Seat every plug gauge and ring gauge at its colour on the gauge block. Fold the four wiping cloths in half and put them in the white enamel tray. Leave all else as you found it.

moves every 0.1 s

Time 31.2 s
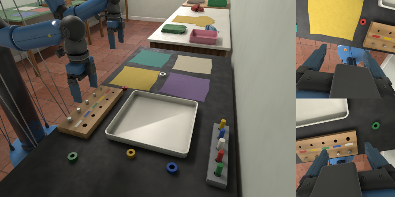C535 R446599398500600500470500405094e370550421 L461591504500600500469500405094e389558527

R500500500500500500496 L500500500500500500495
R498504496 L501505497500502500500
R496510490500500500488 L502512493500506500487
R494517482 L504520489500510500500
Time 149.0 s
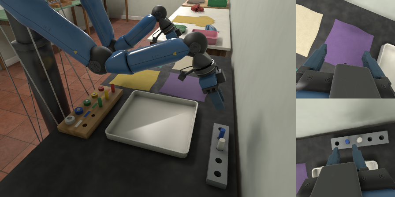C535 R566602385548587485470501405034e461570406 L550600499557582492486500401092e452599515

R499519500e500520500 L500518500e500520500
R499518500e501519500 L500518500e501520500
R500518500e501519500 L500519500e500520500
R500519500e501519500 L500519500e500520500
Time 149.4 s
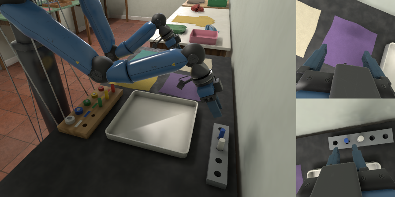C535 R566611385548587485470501405034e461579406 L550609499557582492486500401092e453608515

R500519500e501519500 L499519500e500520500
R500519500e501520500 L499519500e500520500
R500519500e501520500 L500519500e500520500
R499519501e500520500 L500519500e501520500
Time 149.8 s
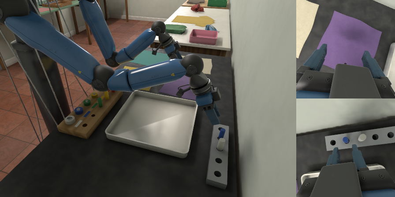C535 R566619385548587485470501405034e461588406 L550618499557582492486500401092e452617515

R499519501e500520501 L500520500e500520500
R500519500e501519500 L500519500e500520500
R500515500e502518500 L499515501e502519500
R500509500e502514500 L500509501e504515499
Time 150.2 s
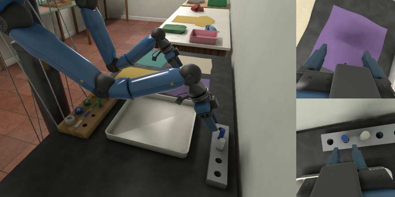C535 R566628385548587485470501405034e461596406 L549626499557582492486500401092e453625515

L500503500
hold
R499500500
hold
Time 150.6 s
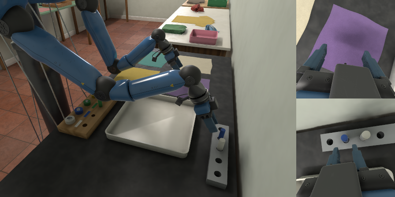C535 R566628385548587485470501405034e462598406 L550626499557582492486500401092e454627515

hold
R503502499
R506503498
R509504497500501500500
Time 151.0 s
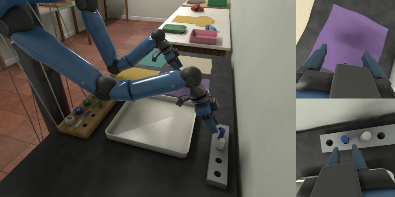C535 R567629385548587485470501405034e463597406 L550627499557582492486500401092e454627515

R510505496
R511506496
R511506496
R511506496499500500500
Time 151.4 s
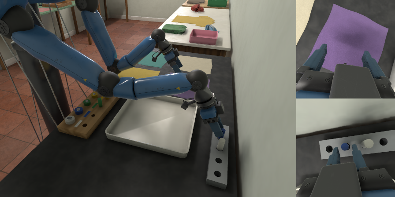C535 R572632383547587485469501405034e466592405 L550627499557582492486500401092e453627515

R510505496
R508504497
R505502498
hold
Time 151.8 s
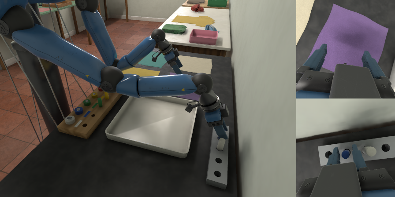C535 R576634381547587484469500405034e469587404 L550627499557582492486500401092e453627515

R500500500
hold
hold
R500500500500500500466
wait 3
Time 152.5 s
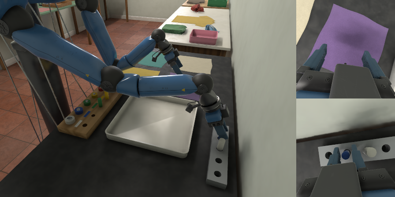C535 R576634381547587484469500405024e469586404 L550627499557582492486500401092e453627515

hold
hold
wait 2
R500498500 L500499500
R500494500e500494500 L500494500e500494500
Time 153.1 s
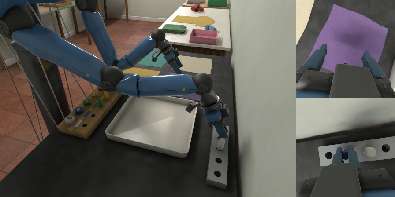C535 R576634381547587484469500405017e469586404 L550626499557582492486500401092e454627515

R500487500e500487500 L500487500e500487500
R499481500e500481500 L499481500e499482500
R499476500e500479500 L499477500e501479500
R499472500e500478500 L499473500e503478499
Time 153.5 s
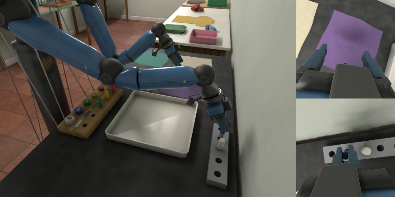C535 R576624381547587484469500405017e470579404 L550617499557582492486500401092e454620515

R499475500e500479500 L500476500e502479500
R500478500e500479500 L500478500e501479500
R500479500e501479500 L499479500e500479500
R500478500e500479500 L499479500e500480500
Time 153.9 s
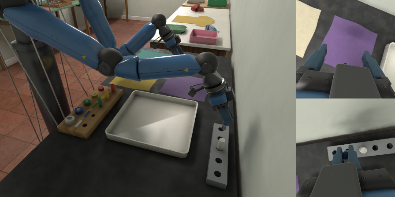C535 R576614381547587484469500405017e470570404 L550607499557582492486500401092e455610515

R499480501e500480500 L500481501e499480500
R499479501e500479500 L500479501e500479500
R500479500e500478500 L499479500e499479500
R500479500e501478500 L499479500e499479500
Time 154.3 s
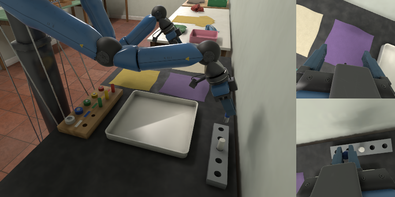C535 R576605381547587484469500405017e470560404 L549598499557582492486500401092e454601515

R500478500e500478500 L500479500e500479500
R499478500e500479500 L500478500e501479500
R499479500e500479500 L500479500e500479500
R500483500e500479500 L500483500e497480500
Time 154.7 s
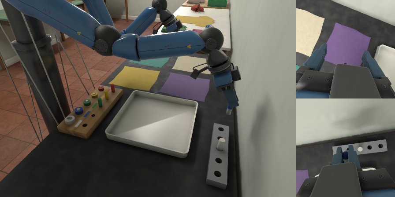C535 R576596381547587484469500405017e469551404 L550589499557582492486500401092e454591515

R500488500e500482500 L499489500e496484501
L499495500
hold
hold
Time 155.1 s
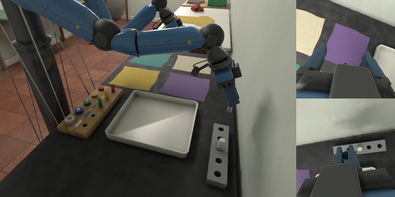C535 R576594381547587484469500405017e469547404 L549587499557582492486500401092e453587515

hold
hold
R489500503
R477503506
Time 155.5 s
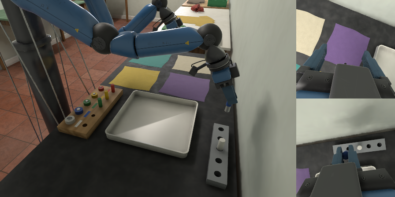C535 R574594382547587484469500405017e468549405 L550587499557582492486500401092e453587515

R466506508
R459507510
R455509511
R455509511
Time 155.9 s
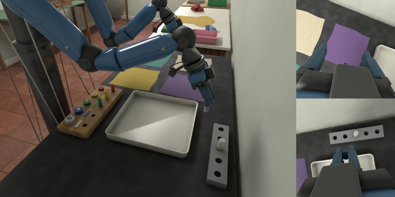C535 R555598386548586484469500405017e453567407 L549587499557582492486500401092e453587515

R455509511
R456509511
R456510511
R455509511
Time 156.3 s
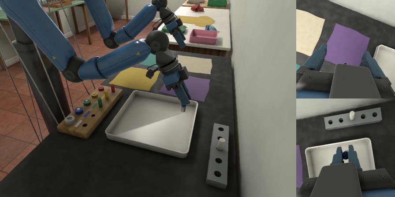C535 R535602391548586484469500405017e436580411 L550587499557582492486500401092e453587515

R455509511
R455509511
R455509511
R456509511
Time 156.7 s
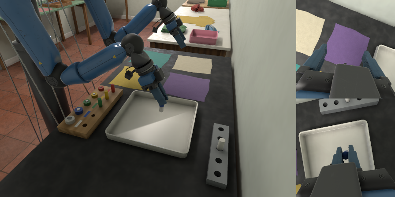C535 R516606396548586484469500405017e418588414 L549587499557582492486500401092e453587515

R456509511
R455509511
R455509511
R455509511
